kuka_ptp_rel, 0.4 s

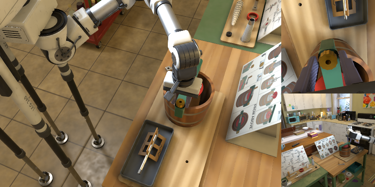R joints -45 109 87 110 71 86 -145, 688 -96 224, 0 0 -100, -98 17 0, 37. Torso joints 682. Camera 687 -621 987, -15 57 -81, 98 18 -5

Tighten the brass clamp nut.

GRIP(0.0)
